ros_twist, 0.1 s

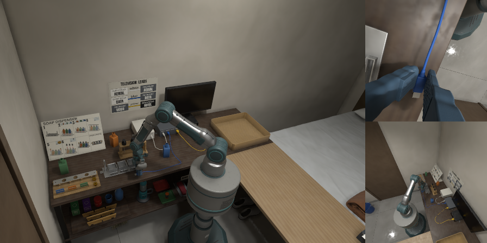R 386 370 35, -22 1 -98, -97 9 22, 15. Base. Camera -753 919 1454, 64 -50 -59, -55 -83 10

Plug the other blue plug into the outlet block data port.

twist: {linear: {x: 0.004, y: 0.000, z: 0.047}, angular: {x: 0.00, y: 0.00, z: 0.00}}
gripper: {position: 0.008}
cmd_vel: {linear: {x: 0.000, y: 0.000}, angular: {z: 0.00}}
